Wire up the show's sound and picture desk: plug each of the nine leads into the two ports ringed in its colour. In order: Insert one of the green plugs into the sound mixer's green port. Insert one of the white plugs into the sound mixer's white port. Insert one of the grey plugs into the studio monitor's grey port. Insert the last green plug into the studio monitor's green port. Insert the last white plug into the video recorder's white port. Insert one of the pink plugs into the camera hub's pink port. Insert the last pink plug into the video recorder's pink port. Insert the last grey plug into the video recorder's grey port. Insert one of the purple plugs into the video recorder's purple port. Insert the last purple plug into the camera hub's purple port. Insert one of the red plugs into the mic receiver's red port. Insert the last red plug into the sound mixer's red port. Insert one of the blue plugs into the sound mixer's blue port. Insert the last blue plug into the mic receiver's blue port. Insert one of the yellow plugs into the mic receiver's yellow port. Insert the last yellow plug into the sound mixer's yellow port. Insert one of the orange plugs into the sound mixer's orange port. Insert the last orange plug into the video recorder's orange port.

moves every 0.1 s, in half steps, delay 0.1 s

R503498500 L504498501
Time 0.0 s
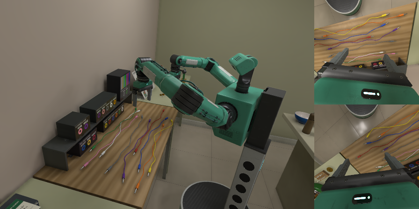C525 R540627609501600500439500421110e617586660 L486615501500600499439500421110e533570421

B502497503
B508490511
B516480522
B525471532
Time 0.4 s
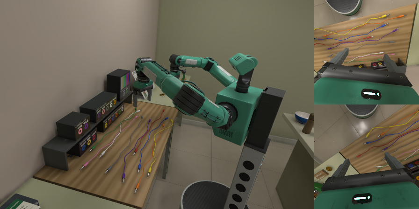C525 R537627610501600500441501419110e613586664 L487615500500600500442500419110e536570423

R503502510 B532463540
B537456547
B541452553
B543451556
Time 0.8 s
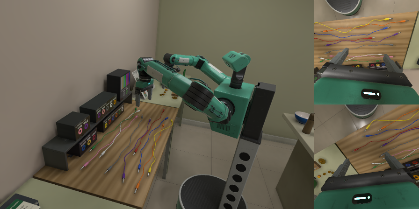C525 R525628619501600500452500412110e593587681 L489615504501600499453500412110e548570432

B543451555
B541452553
B538456549
B533462542
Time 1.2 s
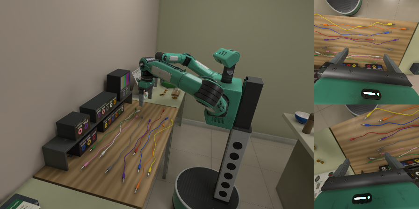C525 R509628625501600500467500406110e566586697 L492615506501600499467500406110e561570444

B525470533
B517479523
B509489512
hold
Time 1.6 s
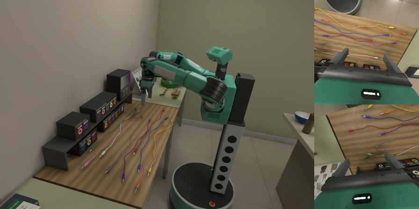C525 R501628628501600500474500404110e553586703 L493615507501600499474500403110e566571451

hold
hold
hold
hold
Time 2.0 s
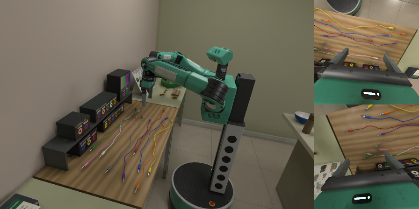C525 R501627627501600500474500404110e553586703 L493615506501600500474500403110e566570451

hold
hold
hold
R507490493499500502460
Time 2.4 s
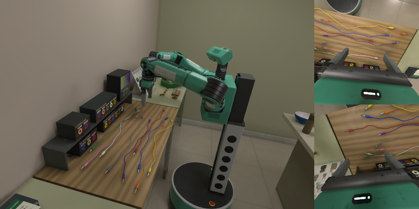C525 R501627627501600500474500404110e553586703 L493615507501600500474500403110e566570451

R514478483495500504460
R531456463490500507460
R543438447487502511460
R548428436486502512460
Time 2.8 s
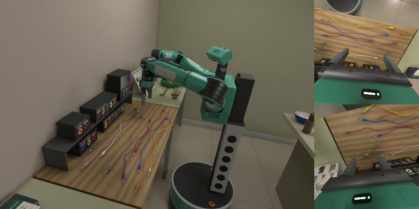C525 R506620620496600494473493404046e554583703 L492615507501600500474500403110e566570451

R550426433484502513462
R550426433484502513500e510462483
R549424434484502513500e511458478
R549426434485500511500e509460477
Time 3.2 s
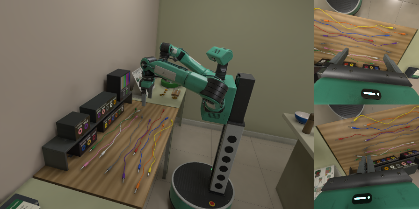C525 R516604606487598484473481406005e557574699 L493615507501600500474500403110e566570451

R547430437485500511500
R544436445486500510500
R538444453487500508500
R529460466490500507500
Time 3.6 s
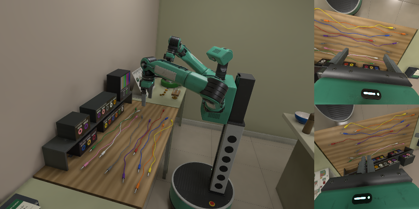C525 R525591594480595474474470408005e558567694 L493615507501600500474500403110e566570451

R519472477494502505500
R512484486496500502500
R508490496497500500500
R504496501
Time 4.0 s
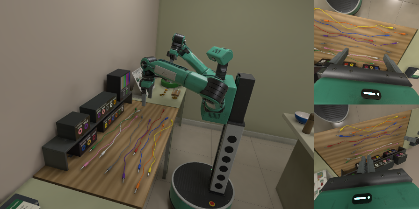C525 R527587590478593471475466409005e559565692 L493615507501600500474500403110e566570451

hold
hold
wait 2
R506498502
hold
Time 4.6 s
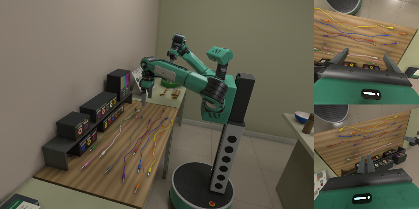C525 R527587590478593471475466410005e559565692 L493615507501600500474500403110e566570451

hold
R505498503
hold
R503498502
L503498502
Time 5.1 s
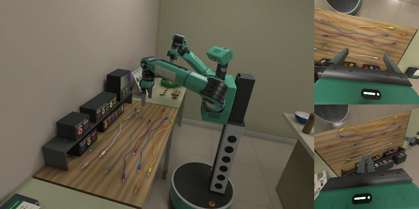C525 R527587590478593471475466410005e559565693 L493615507501600500474500403110e566570451

L503498502500498500500
L502500504499494502500
L503502507500490503500
L504502508500488503500
L504504508502486504500
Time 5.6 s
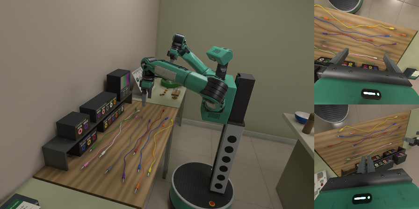C525 R527587590478593471475466410005e559565692 L493616508500600500480500402110e566570451

L503506510501484506500
L502506511501480506500e498504499
L502506514501476506500e497506498
L504508515503474507500
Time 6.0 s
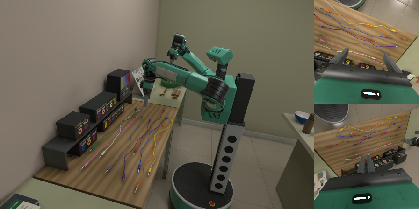C525 R527587590478593471475466410005e559565692 L492617510496600500494500400110e567570450

L503510517504472508500
L504510518504470508500
L504512518506468509500e501504498
L503512520509464509500e501508496
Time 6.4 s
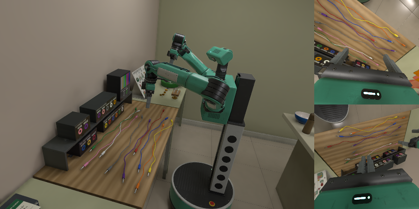C525 R527587590478593471475466410005e559565692 L493620513490599502516503401110e568571450

L504514522510462510500e501506496
L501514523511460513500e502504497
L498514523511460515500e508502496
L489514522513460524500e513500495
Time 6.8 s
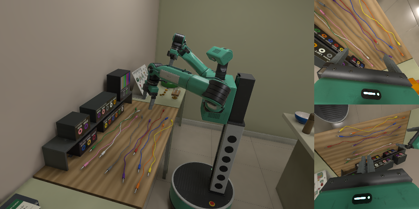C525 R527587590478593471475466410005e559565692 L492624517480598505543513410110e569572449

L469508512512468538500e525496493
L448494497506492553500e536494491
L436474479491520562500e545492492
L435458464471540565500e549490493
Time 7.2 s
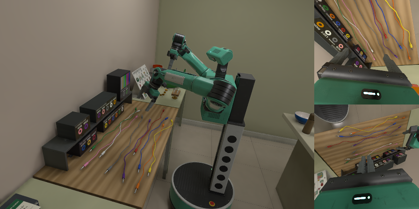C525 R527587590478593471475466410005e559565692 L482623517448585506541531414110e576571447

L440446457457550565500e553490494
L450438457445556564500e555490495
L463436459434558561500e558494494
L479438463430558558500e559502493
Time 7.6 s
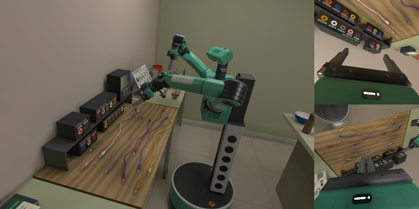C525 R527587590478593471475466410005e559565692 L471612508418556508494504400110e588569446

L494442471429554555500e558512487
L505450482433550553500e553524484
L516462494440548550500e547538479
L523474506449544547500e538552473
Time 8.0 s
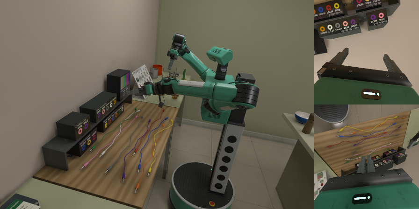C525 R527587590478593471475466410005e559565692 L471602504407528522467451419110e600573443

L526484518460542543500e525564469
L529494532471540538500e511574466
L532502545476540534500e500582468
L533512558479542529500e489584470
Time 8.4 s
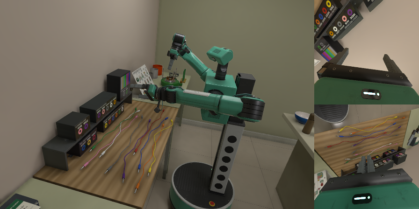C525 R527587590478593471475466410005e559565693 L476601510411510545464425445110e604588436

L534520566479542527500
L537526573477542525500e467578481
L541534578474544523500e462574485
L543544582469544522500e455574488
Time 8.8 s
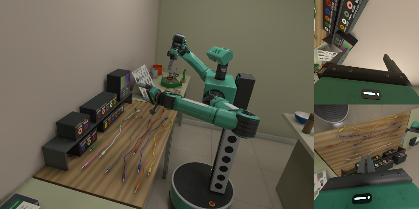C525 R527587590478593471475466410005e559565693 L483607524428505569466411470110e599603432

L541550580465542522500e450566491
L540554575463538521500e448552497
L536560570461536521500e446540501
L533562565458534522500e442536503
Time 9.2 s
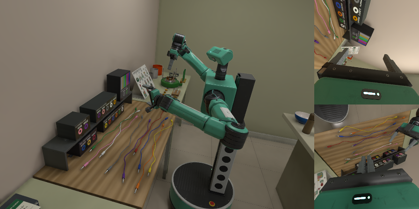C525 R527587590478593471475466410005e559565693 L491618540449515584476403503110e589615431

L528562557455530522500e439530506
L521562547453526521500e440522509
Re498502499 L512560538453522521500e440516512
L504556530452520523500
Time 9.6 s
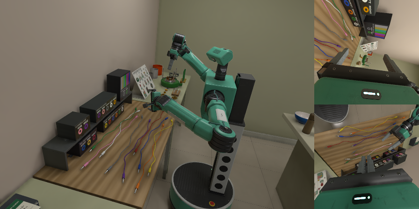C525 R527587590478593471475466410005e559566692 L495632550462537585495407537110e577620433

L498550520451516524500
L491546513451512524500
L484538506454508526500e450492516
Re498496499 L477530498457504526500e454484516
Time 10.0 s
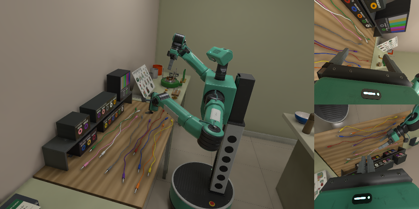C525 R527587590478593471475466410005e559565692 L493642553461557572515427566110e566620436

L473520493459502527500e461480517
L466512489455500529500e457478519
L465504487459498527500e462470519
L468498487465496525500e470472515
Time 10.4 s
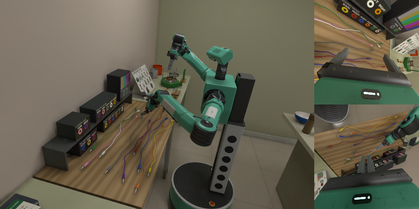C525 R527587590478593471475466410005e559565693 L486646551450567554527453584110e558615440

L467488484469494527500e474476513
L470484484472494526500e476480513
L472482485475494524500e480478511
L473478486477494523500e482476512
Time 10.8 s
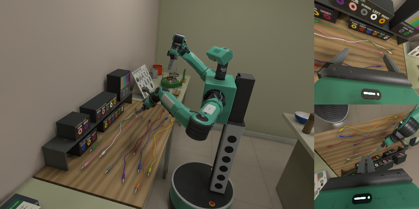C525 R527587590478593471475466410005e559565692 L479643547436566538530476592110e554611442

L475476487479494519500e483478510
L481476489483494517500e486482510
L484476491486494517500e489478509
L487480491488496516500e494484505
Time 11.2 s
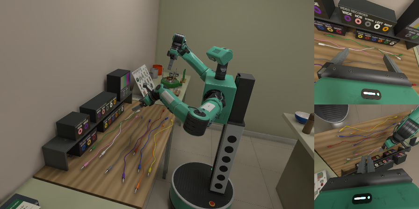C525 R527587590478593471475466410005e559565692 L474639544426562527528493596110e551606444

L490482493491496513500e494488505
L493486495493498507500e495490504
L497490498495498504500
L500494500
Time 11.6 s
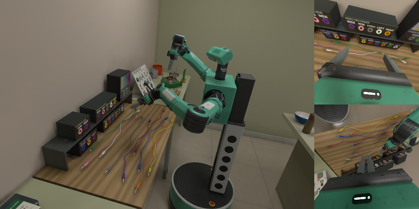C525 R527587590478593471475466410005e559565692 L472636543422558522527500596110e550604445

L502496501499500502500
hold
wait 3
L505496503
hold
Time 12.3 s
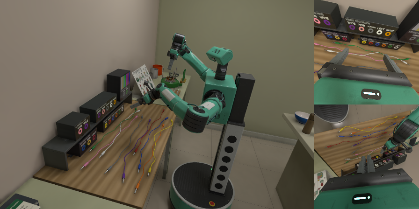C525 R527587590478593471475466410005e559565692 L472636543421558522527500596110e550604445

L505496503
hold
hold
L506508512496500482460
L511520530491500467460
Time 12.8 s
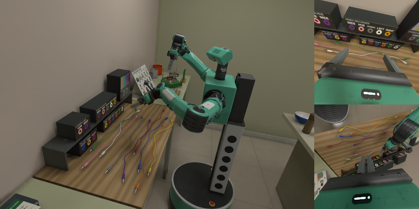C525 R527587590478593471475466410005e559565692 L472636543422559522527500596109e549603446

L511532564494500474460e435444557
L507542593497504490460e422450572
L507548611498518499468e424468573
L510550615500532500500e433486567
